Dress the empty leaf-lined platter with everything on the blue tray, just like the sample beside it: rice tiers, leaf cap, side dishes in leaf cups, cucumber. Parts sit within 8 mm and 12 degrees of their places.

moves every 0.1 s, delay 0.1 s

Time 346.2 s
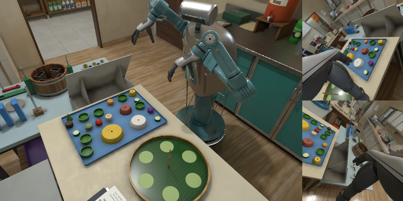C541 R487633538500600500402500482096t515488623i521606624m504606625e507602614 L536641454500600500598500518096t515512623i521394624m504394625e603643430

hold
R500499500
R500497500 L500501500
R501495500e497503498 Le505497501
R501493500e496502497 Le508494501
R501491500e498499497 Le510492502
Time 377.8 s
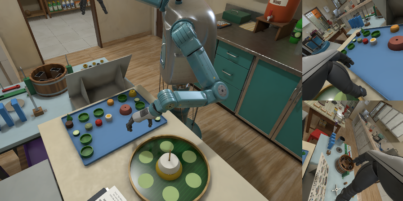C541 R425585522500600500400500497096t515488623i521606624m504606625e463572586 L485682413494599514599503517078t515499625i521407626m504406625e575652436

L473500551496518500500
L475500551496518500500
L476500551495518500500
L477501551495518501500
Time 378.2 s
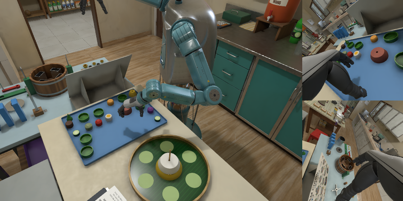C541 R425585522500600500400500497096t515488623i521606624m504606625e463572586 L473682434499600509600502491079t515500624i521406625m504406625e566654432

L478506550496517501500e469510498
L480513547497515501500
L485518535497511501500
L492519521498507501500
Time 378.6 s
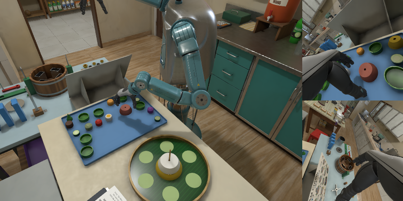C541 R425585522500600500400500497096t515488623i521606624m504606625e463572586 L464685454499600502595501468079t515500624i521406625m504406625e554658431

L497512509
hold
hold
hold
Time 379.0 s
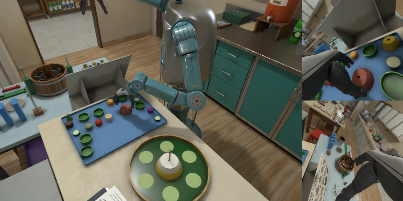C541 R425585522500600500400500497096t515488623i521606624m504606625e463572586 L462690460499600500592501462079t515500625i521406625m504406625e552660433

L500507500
L499514500501501500500
L499520500
L500521500500500500500t500499500i500502500m500502500
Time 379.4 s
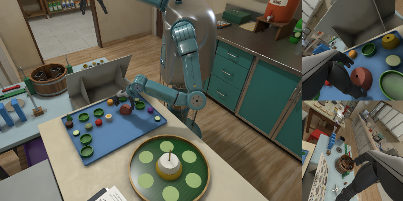C541 R425585522500600500400500497096t515488623i521606624m504606625e463572586 L462694459499600501592502461079t515500624i521406625m504406625e552660433

L500518500t500496500m500501500
L500512500t500499500m500501500
L500506500
hold
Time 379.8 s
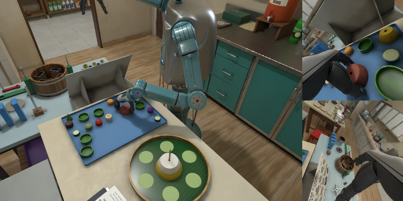C541 R425585523500600500400500497096t515488623i521606624m504606625e463572586 L462700460499600501592502462076t515498624i521408625m504407625e553661435

hold
L501502500t500498500i500503500m500503500
Lt500496500i500505500m500505500
Lt500495500i500505500
Lt500495500i500505500m500505500
Lt500495500i500505500m500505500
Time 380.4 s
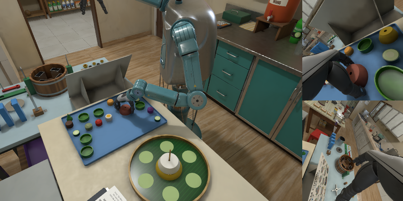C541 R425585523500600500400500497096t515488623i521606624m504606625e463572586 L462700460499600501592501461071t515497624i521412625m504411625e553661435

Lt500494500i500505500m500505500
Lt500499500i500499500m500505500
Li500499500m500505500
Lt500496500i500502500m500501500
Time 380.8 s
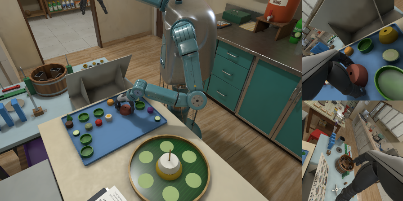C541 R425585523500600500400500497096t515488623i521606624m504606625e463572586 L462700460499600501592502461067t515497624i521414625m504415625e553661435

Lt501490501i500506500m500501500
Lt501485500i499509499m500503499
Lt501483500i499508500
Li500508500m500504500
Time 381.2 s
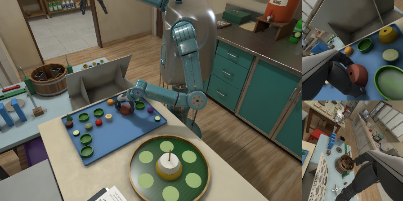C541 R425585522500600500400500497096t515488623i521606624m504606625e463572586 L462700460499600500592501461065t515496624i521417625m504416625e554661435

Li500508500m500504500
L499500500
L500492499t501484499i500508499
L501481495
L505469485500498501500
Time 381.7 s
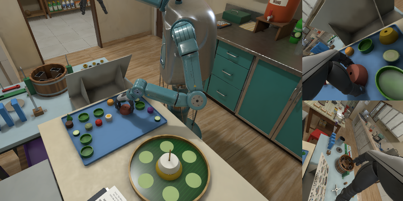C541 R425585522500600500400500497096t515488623i521606624m504606625e463572586 L462698459499600501592501461062t515493624i521417625m504416625e553661435

L508463474500496500500i500510499m500505499e506488485
L510461466500492500500
L511462462500490500500
L513465459500487500500
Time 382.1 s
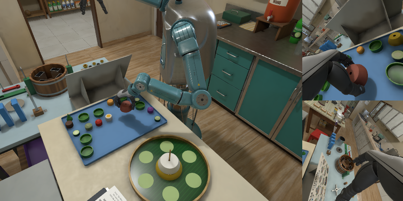C541 R425585522500600500400500497096t515488623i521606624m504606625e463572586 L465683448498600501595502469061t515493624i522417625m504417625e556656429

L515469457500486500500
L520475456500485499500
L524479455500485499500
L529483456500485500500
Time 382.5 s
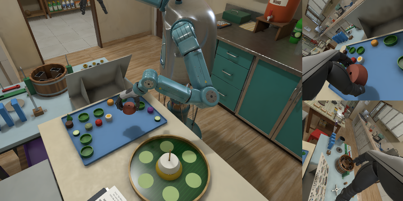C541 R425585522500600500400500497096t515488623i521606624m504606625e463572586 L473671430498600501599502489061t515493624i522417625m504417625e562651426

L532485458499485500500
L536487460499484499500
L537488460499483499500
L538491460500482500500
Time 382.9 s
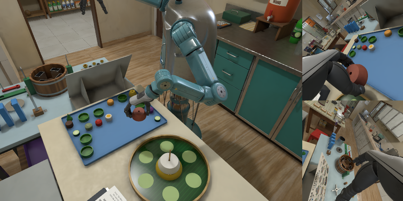C541 R425585522500600500400500497096t515488623i521606624m504606625e463572586 L487665413498600500599502511061t515493624i522417625m504417625e572649430

L537493461500481500500
L537496460500481499500e511501512
L535497458499481499500
L531499456499481499500
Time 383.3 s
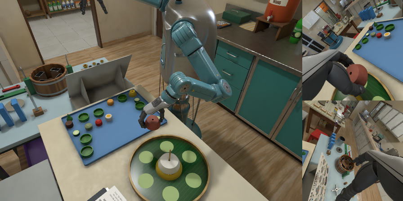C541 R425585522500600500400500497096t515488623i521606624m504606625e463572586 L502662396498600500593502537061t515493624i522417625m504417625e579649435

L528500453500481499500
L524500451500482500500t500486500i499509500
L521500453499483500500
L516503463499487500500
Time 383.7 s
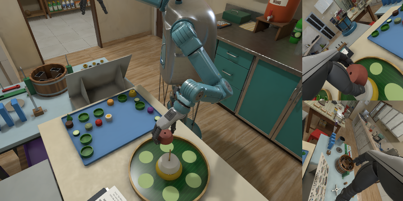C541 R425585522500600500400500497096t515488623i521606624m504606625e463572586 L514662377498600500580501560061t515493624i521417625m504417625e580647435

L511504473499492500500
L506504486499496499500
hold
hold
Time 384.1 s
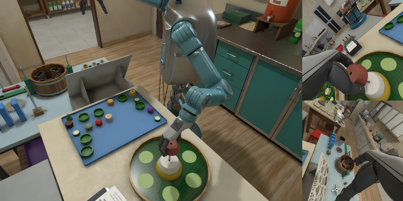C541 R425585522500600500400500497096t515488623i521606624m504606625e463572586 L518663367499600499573501568061t515493625i521417625m504417625e578646432

hold
hold
L499502500501500500500
L499505499
L499507499
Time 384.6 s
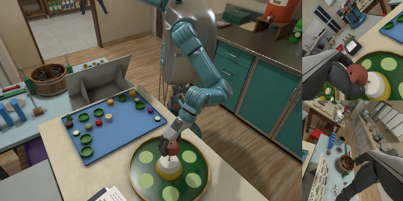C541 R425585522500600500400500497096t515488623i521606624m504606625e463572586 L518664368499600499573501568061t515493625i521417625m504417625e578646432

L500508500
L500510501
L500512500
L500519500
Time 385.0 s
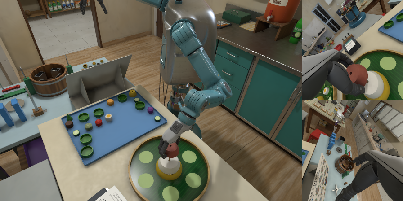C541 R425585522500600500400500497096t515488623i521606624m504606625e463572586 L518667367499600500573501568061t515493625i521417625m504417625e578647433

L500526500
L500530500
L500530500
L500523500
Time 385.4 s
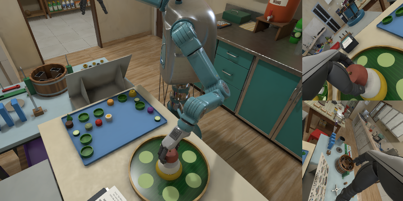C541 R425585522500600500400500497096t515488623i521606624m504606625e463572586 L518677367499600500573500568061t515493625i521417625m504417625e578651437

L500515500
L500506500
L500502500
hold
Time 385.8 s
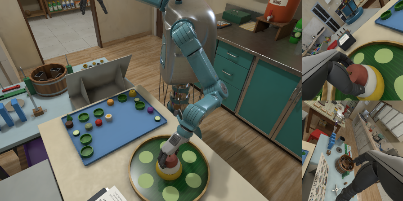C541 R425585522500600500400500497096t515488623i521606624m504606625e463572586 L517684367499600500573501568061t515493625i521417625m504417625e577653439

hold
Lt500493500i500505500m500502500
Lt501500500i500501500m500501500
Lt500501500i500499500m500499500
Lt500501500i500498500m500498500
Lt500501500i500498500m500497500
Lt500502500i500497500m500497500
Lt500505500i500493500m500493500
Lt500505500
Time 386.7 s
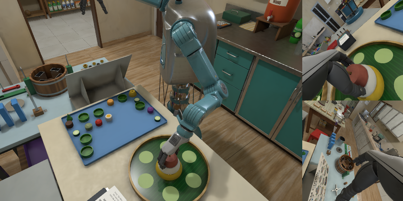C541 R425585522500600500400500497096t515488623i521606624m504606625e463572586 L518684367499600500573501568069t515497624i521413626m504413625e577653439

Lt500502500
Lt500499500
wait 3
L500489500
L499478502500501500500
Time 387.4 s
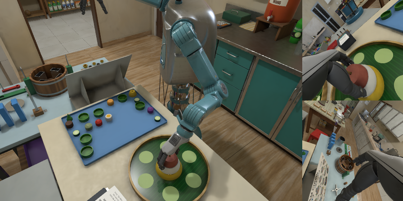C541 R425585522500600500400500497096t515488623i521606624m504606625e463572586 L518684367499600500573501568077t515499624i521408626m504408625e577653439

L497473514500504500500
L493476528501508500500t500497500i500502500m500503500
L490485542501512500500t500492500i500508500m500509500
L487495549500515501500t500488500i500511500m500512500
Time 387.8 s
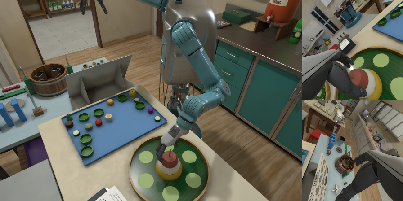C541 R425585522500600500400500497096t515488623i521606624m504606625e463572586 L516675373499600500577500564076t515499624i521408625m504408625e579650438

L484500552500517500500t500497500i500501500m500502500
L481500551500518500500t500496500i500502500m500501500
L477500546501519500500t500499500i500502500m500502500
L474501541501520500500t500496500i500504500m500505500
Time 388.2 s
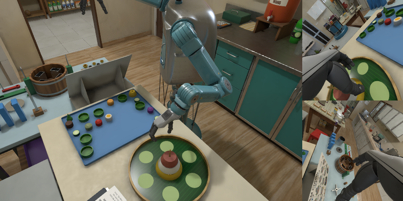C541 R425585523500600500400500497096t515488623i521606624m504606625e463572586 L510673394499600499589501545061t515491625i521415626m504416625e583652445

L471501536501520500500t500496500i500504500
L468500534501519501500t500495500m500501500e487504489
L465500534500519501500t500499500m500501500e482505485
L463500535500518500500t500498500i500502500m500502500e478504481
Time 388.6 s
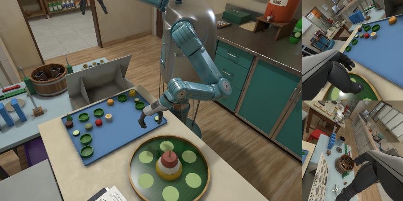C541 R425585522500600500400500497096t515488623i521606624m504606625e463572586 L498673409499600500598501518051t515486625i521420626m504420625e580652442

L461500536500517500500t500501500i500501500m500501500
L460499537500515501500t500500499
L461500539501513501500t500501500m500499500
L462500541501512501500
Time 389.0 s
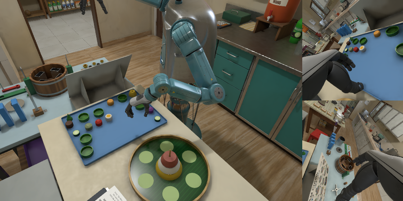C541 R425585522500600500400500497096t515488623i521606624m504606625e463572586 L482673424499600500600501494050t515486624i521421626m504421625e570654434

L465500543500511500500
L468499545500511500500t500499500
L472500547501510501500e462508497
L475501549501510501500e463510503
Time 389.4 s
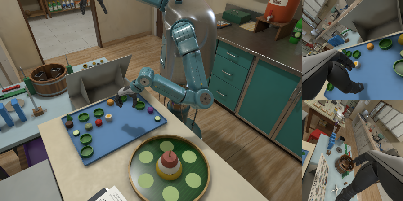C541 R425585522500600500400500497096t515488623i521606624m504606625e463572586 L467673442500600500597500478051t515486624i521421626m504420625e555655427

L480502552501510501500e465511507
L485503553500511500500e468510510
L493506554500511500500e474512515
L500508554501511501500e482512518
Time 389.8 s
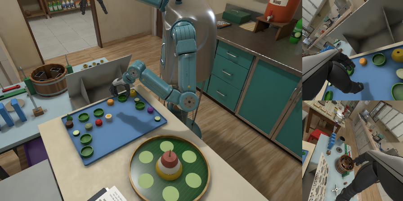C541 R425585522500600500400500497096t515488623i521606624m504606625e463572586 L458674463499600500593501463050t515486624i521421626m504420625e540659429

L509513552501512501500e494512519
L516517548501512500500
L521524542500511500500
L523528536500509500500
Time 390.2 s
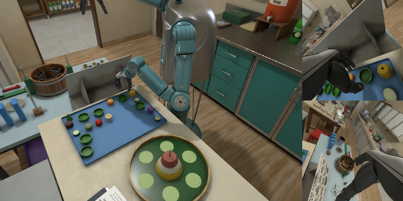C541 R425585522500600500400500497096t515488623i521606624m504606625e463572586 L461679484499600501586501449050t515486624i521421626m504420625e535664437

L520525528501506500500
L515518519
L508510510
hold
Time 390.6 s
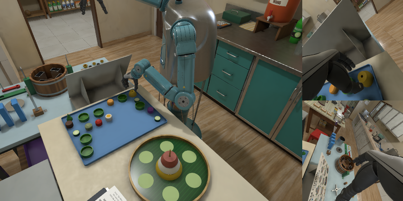C541 R425585522500600500400500497096t515488623i521606624m504606625e463572586 L469689496499600501581502441050t515486624i521421626m504420625e543666442

hold
hold
L500509500
L500517500
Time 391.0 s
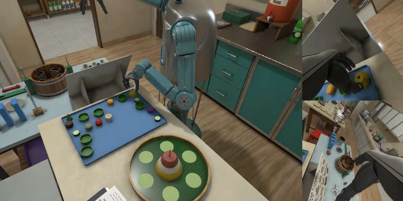C541 R425585522500600500400500497096t515488623i521606624m504606625e463572586 L469690497499600501581502441050t515486624i521421626m504420625e543667443

L501518501
L500514500
L500508500
hold
